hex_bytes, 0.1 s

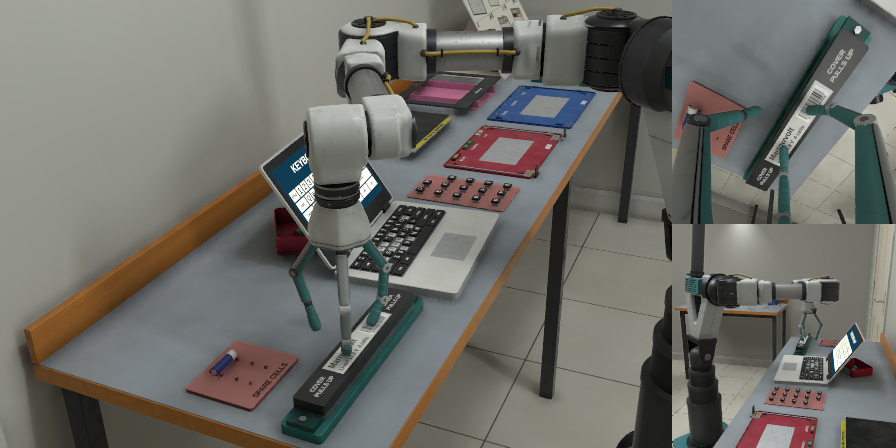R -20 645 977, 0 100 -1, 89 0 -46, 77, tips 0 -45 199, 40 22 198, -38 22 199. Base. Camera 697, -2 44 90, 100 5 0

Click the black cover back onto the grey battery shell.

7FF7F682E80B7F37FC908800800800800800800800800800800800800
